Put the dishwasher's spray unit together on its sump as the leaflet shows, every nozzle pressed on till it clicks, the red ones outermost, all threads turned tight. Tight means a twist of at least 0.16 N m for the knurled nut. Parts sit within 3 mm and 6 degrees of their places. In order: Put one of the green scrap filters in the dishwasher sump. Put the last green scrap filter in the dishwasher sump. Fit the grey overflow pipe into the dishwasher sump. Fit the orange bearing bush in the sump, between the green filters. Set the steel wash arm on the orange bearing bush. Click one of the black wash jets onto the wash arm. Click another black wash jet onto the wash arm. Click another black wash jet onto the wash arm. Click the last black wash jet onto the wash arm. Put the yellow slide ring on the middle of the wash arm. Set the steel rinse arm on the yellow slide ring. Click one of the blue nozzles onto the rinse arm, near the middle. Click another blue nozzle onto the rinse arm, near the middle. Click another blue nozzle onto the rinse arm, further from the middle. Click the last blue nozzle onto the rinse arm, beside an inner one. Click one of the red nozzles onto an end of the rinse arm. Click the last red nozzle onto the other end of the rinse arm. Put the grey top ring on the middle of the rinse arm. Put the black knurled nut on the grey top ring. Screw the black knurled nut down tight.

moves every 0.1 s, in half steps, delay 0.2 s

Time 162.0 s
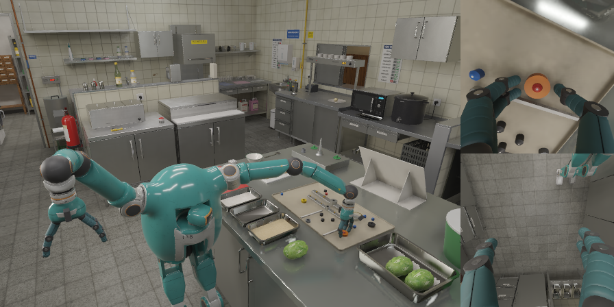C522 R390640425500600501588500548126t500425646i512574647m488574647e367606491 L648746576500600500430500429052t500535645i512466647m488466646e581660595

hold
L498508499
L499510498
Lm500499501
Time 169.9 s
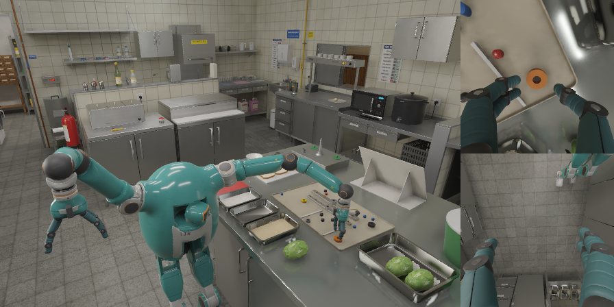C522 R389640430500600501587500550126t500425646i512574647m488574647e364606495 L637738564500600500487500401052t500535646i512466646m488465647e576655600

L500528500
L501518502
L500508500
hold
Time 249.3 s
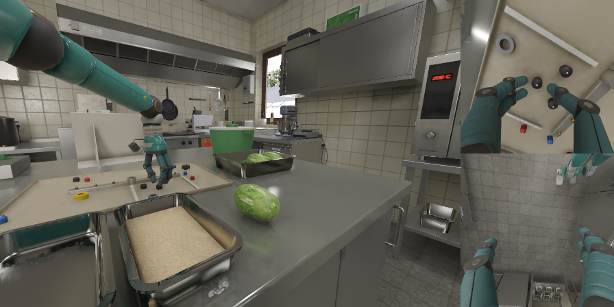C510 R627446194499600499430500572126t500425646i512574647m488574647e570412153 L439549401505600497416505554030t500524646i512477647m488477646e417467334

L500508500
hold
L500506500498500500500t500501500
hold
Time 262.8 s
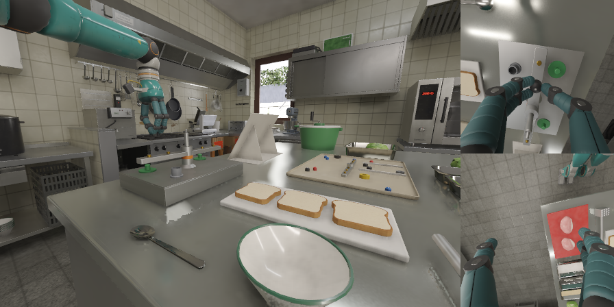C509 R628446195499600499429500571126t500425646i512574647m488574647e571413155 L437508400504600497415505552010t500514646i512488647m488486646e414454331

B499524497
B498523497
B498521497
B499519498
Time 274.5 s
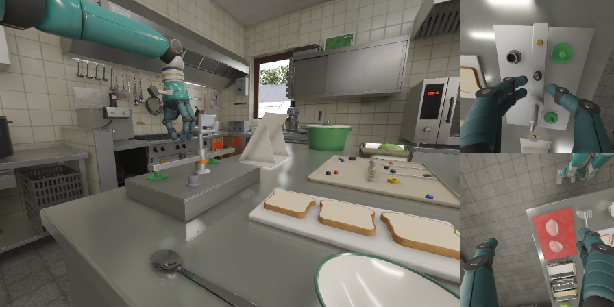C509 R629446195499600499429500571126t500425646i512574647m488574647e572413154 L461511389508600497418508557031t500525646i512477647m488476647e415453329

B501491501
B501490501
B501488502
B501486502
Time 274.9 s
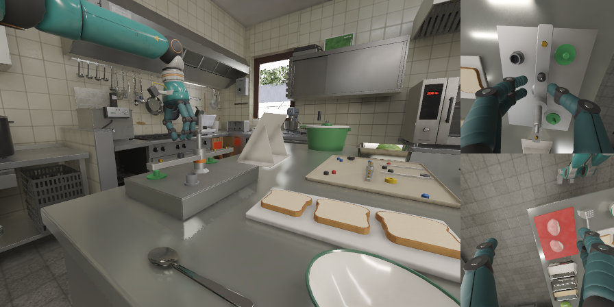C510 R629444195499600499430500571126t500425646i512574647m488574647e574411154 L462510389508600497419508557031t500525646i512477647m488476647e416451329

B501485502
B501483502
B501481502
B501480502
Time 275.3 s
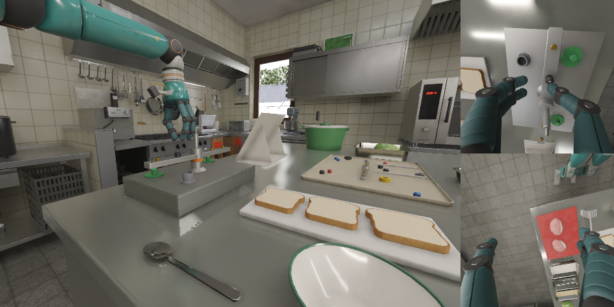C511 R631447190499600499429500571126t500425646i512574647m488574647e575414149 L463513383508600497418508557031t500525646i512477647m488476647e416454323

B502479503
B502477503
B502475503
B502474503
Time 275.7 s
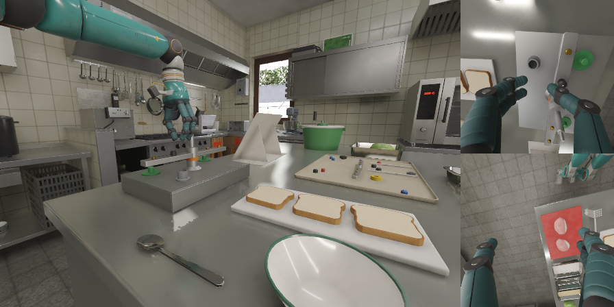C509 R631444193499600499430500571126t500425646i512574647m488574647e574411152 L465510388508600497419508558031t500525646i512477647m488476647e418451329

B502472503
B502471504
B502470504
B502469504
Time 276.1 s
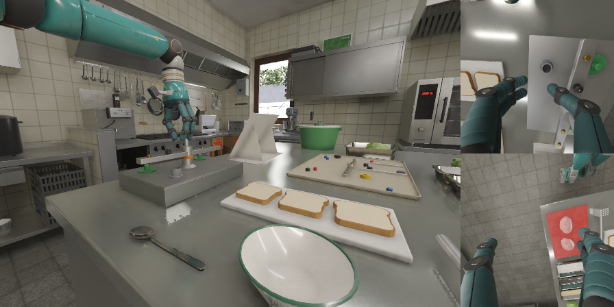C510 R629446196499600499429500570126t500425646i512574647m488574647e575413154 L460511388508600497418508557031t500525646i512477647m488476647e415453327

B502468504
B503467504
B503466504
B503465504
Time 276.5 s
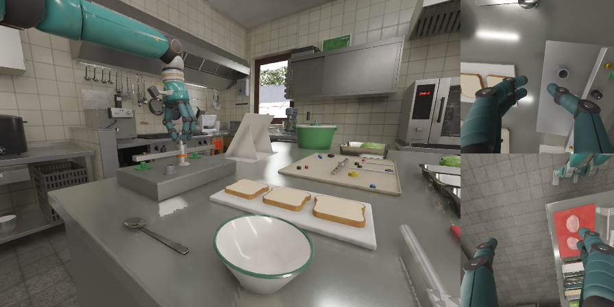C510 R630447195499600499429500570126t500425646i512574647m488574647e574414153 L462513387508600497418508557031t500525646i512477647m488476647e415454327

B502463504
B502463505
B503462505
B503462505
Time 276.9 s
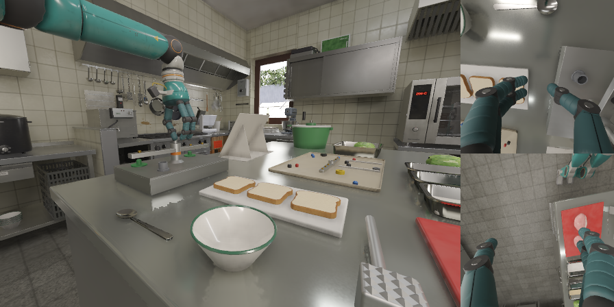C510 R632447197499600499429500571126t500425646i512574647m488574647e576414156 L464513390508600497418508557031t500525646i512477647m488476647e417454331

B503461504
B503460505
B503460505
B503460505
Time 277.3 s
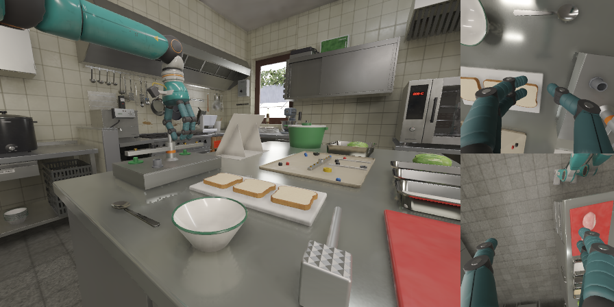C510 R630447194499600499430500572126t500425646i512574647m488574647e573414154 L465513390508600497419508558031t500525646i512477647m488476647e417454331

B503459505
B503459505
B503459505
B503459505
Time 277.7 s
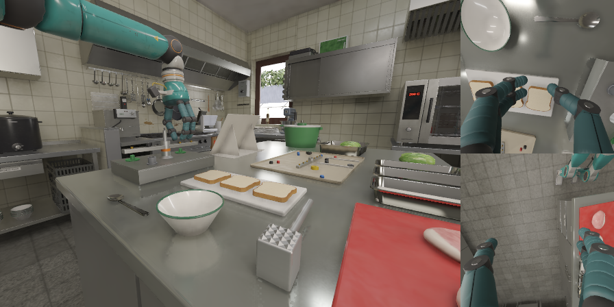C510 R630447196499600499429500570126t500425646i512574647m488574647e576414153 L461512388508600497418508556031t500525646i512477647m488476647e416454326

B503458505
B503459505
B503459505
B503459505
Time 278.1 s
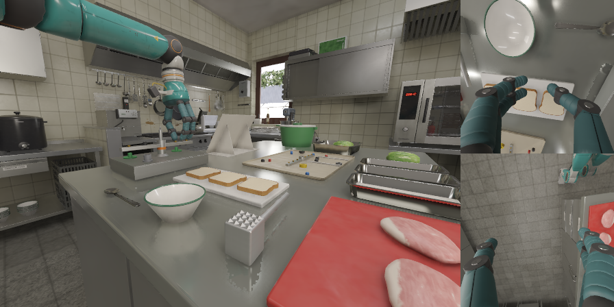C510 R632446195499600499429500570126t500425646i512574647m488574647e577413154 L462512387508600497418508556031t500525646i512477647m488476647e416453327

B503460505
B503460505
L500500500 B503460505
B503461505
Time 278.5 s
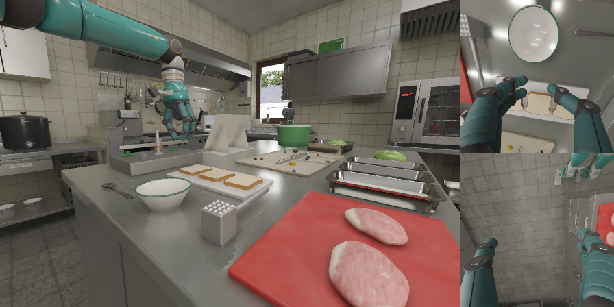C509 R632446193499600499429500571126t500425646i512574647m488574647e576413152 L464512386508600497418508557031t500525646i512477647m488476647e417453326

B503462505
B503462504
B503463504
B503464504
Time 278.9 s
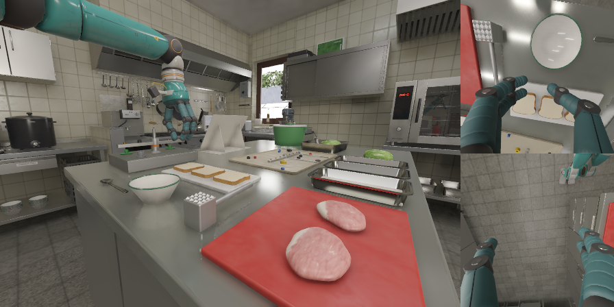C510 R632447194499600499429500571126t500425646i512574647m488574647e576414153 L464512387508600497418508557031t500525646i512477647m488476647e418454327

B503464505
B502465505
B502466504
B502468503
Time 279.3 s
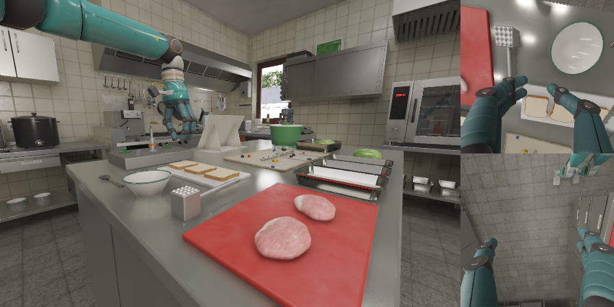C510 R630447196499600499429500571126t500425646i512574647m488574647e574414155 L462513389508600497418508557031t500525646i512477647m488476647e415454329

B503469504
B503470504
B502471504
B502472503
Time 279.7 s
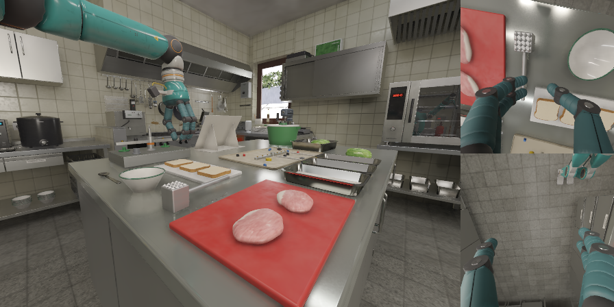C510 R634443195499600499429500571126t500425646i512574647m488574647e577410154 L466509388508600497418508557031t500525646i512477647m488476647e419450329

B502474503
B502475503
B501477503
B501478503
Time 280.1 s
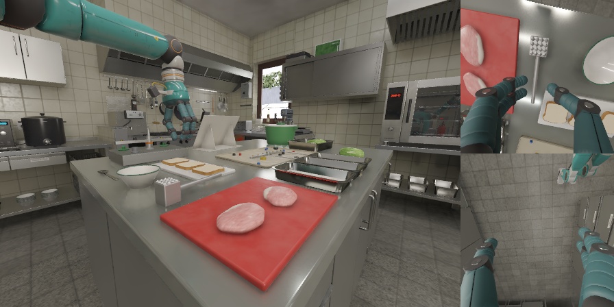C510 R630447195499600499429500571126t500425646i512574647m488574647e573414154 L461512388508600497418508557031t500525646i512477647m488476647e415454328

B501480502
B502481502
B502483502
B501484502
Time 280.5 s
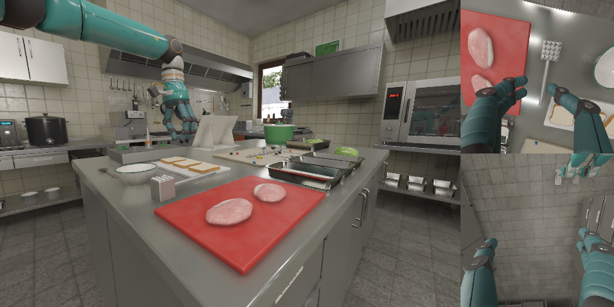C510 R629446193499600499430500572126t500425646i512574647m488574647e572413153 L464511389508600497419508558031t500525646i512477647m488476647e416453330

B501486502
B501488502
B501489501
B500491501
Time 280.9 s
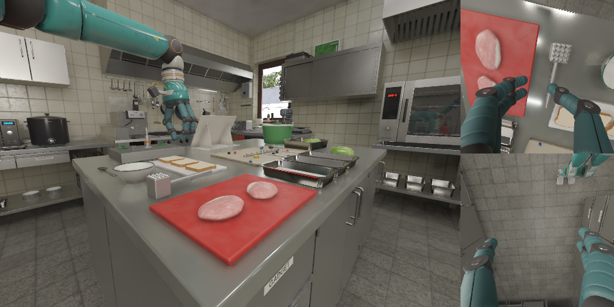C511 R635450198499600499429500570126t500425646i512574647m488574647e579417156 L465515389508600497418508556031t500525646i512477647m488476647e419456329

B500493501
B500495501
B501496500
hold
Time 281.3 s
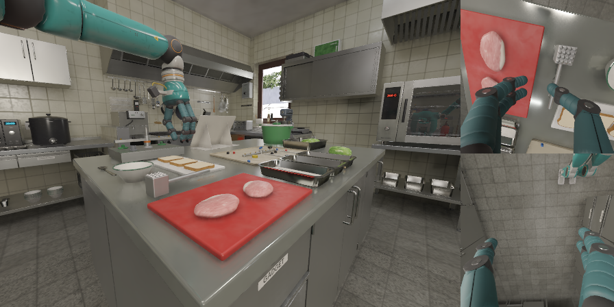C510 R634447197499600499429500571126t500425646i512574647m488574647e577414156 L466513390508600497418508557031t500525646i512477647m488476647e419454331

B501499500
B504499501
B509499502
B515498503
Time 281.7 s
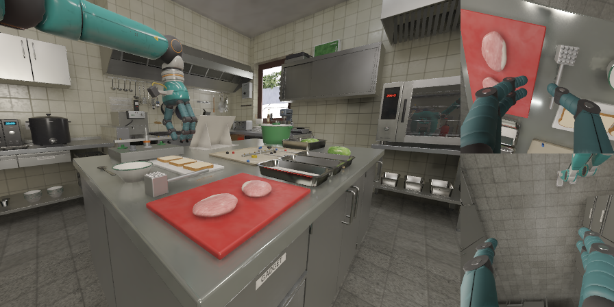C510 R625444191499600499430500572126t500425646i512574647m488574647e568411150 L459510386508600497419508558031t500525646i512477647m488476647e412451327

B520496504
B524495505
B528494506
B532494506
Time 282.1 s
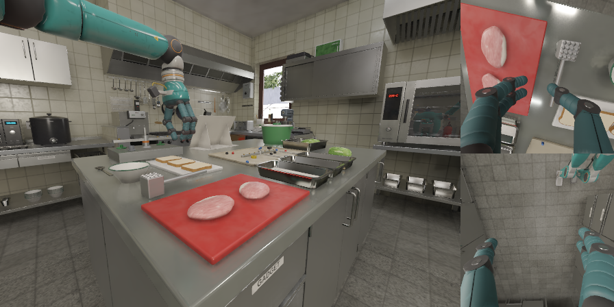C510 R630446196499600499430500571126t500425646i512574647m488574647e574413155 L463512390508600497419508557031t500525646i512477647m488476647e416453330

B537493507
B541492508
B545491509
B549491510
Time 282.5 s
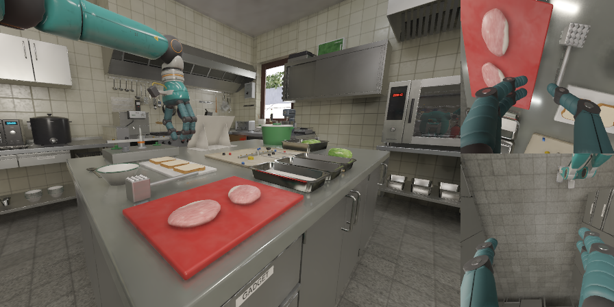C510 R632446200499600499428500570126t500425646i512574647m488574647e576413158 L462511391508600497418508556031t500525646i512477647m488476647e416453331

B552490510
B555490511
B558489512
B561488512
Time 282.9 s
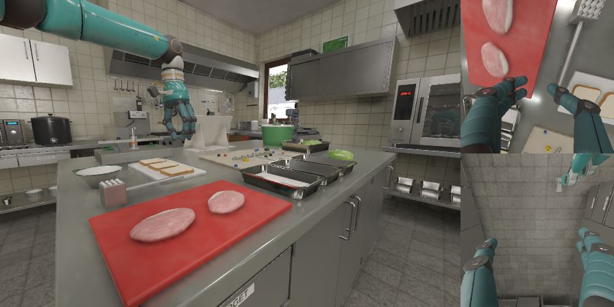C510 R633445196499600499428500570126t500425646i512574647m488574647e577412154 L463511387508600497418508556031t500525646i512477647m488476647e417452327

B564488512
B567488513
B569487514
B570487514
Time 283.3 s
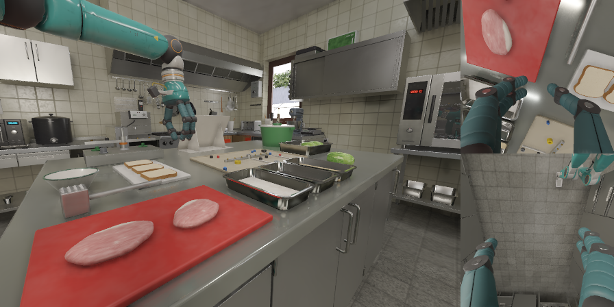C510 R633449199499600499429500570126t500425646i512574647m488574647e577416158 L465515392508600497418508557031t500525646i512477647m488476647e418456332

B571487514
B572487514
B573486515
B574486515
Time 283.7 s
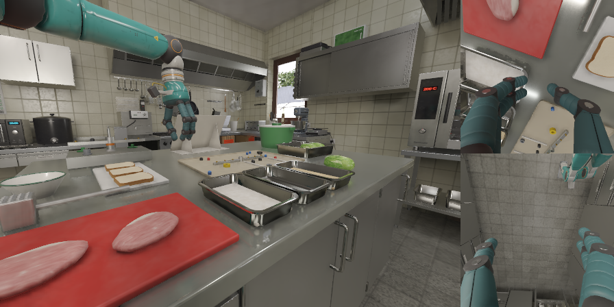C510 R634446197499600499429500571126t500425646i512574647m488574647e578413156 L466511390508600497418508557031t500525646i512477647m488476647e419453330

B574486515
B574486514
B574486514
B573487514
